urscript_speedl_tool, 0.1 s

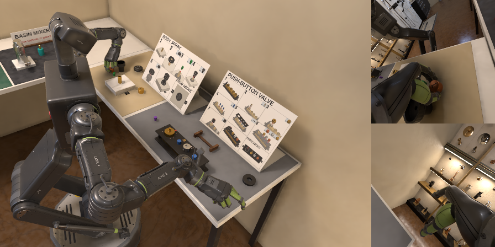R 222 909 609, 45 88 -14, 78 -47 -41, 95, tips 15 -9 124, 24 99 126, 6 103 126, -10 40 66, -21 40 59. L -388 1015 1613, -1 100 0, 33 0 94, 29, tips 15 -24 125, 24 -68 126, 7 -68 126, -10 -40 66, -21 -39 60. Base. Camera 1037, 5 66 75, 100 -8 0

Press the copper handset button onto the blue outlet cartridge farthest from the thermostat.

speedl(in_tool([0.000, 0.000, 0.000, 0.00, 0.00, 0.00]), a=5) # right
rq_move(0) # right
set_thumb([0.000, 0.000, 0.000]) # right
set_index([0.000, 0.000, 0.000]) # right
set_middle([0.000, 0.000, 0.000]) # right
set_ring([0.000, 0.000, 0.000]) # right
set_little([0.000, 0.000, 0.000]) # right
speedl(in_tool([0.001, 0.004, -0.012, 0.00, 0.00, 0.00]), a=5) # left
rq_move(217) # left
set_thumb([0.009, -0.106, -0.017]) # left
set_index([-0.008, 0.050, -0.007]) # left
set_middle([0.000, 0.049, -0.018]) # left
set_ring([0.000, 0.001, -0.011]) # left
set_little([0.000, 0.000, 0.000]) # left
set_base([0.000, 0.000, 0.00])
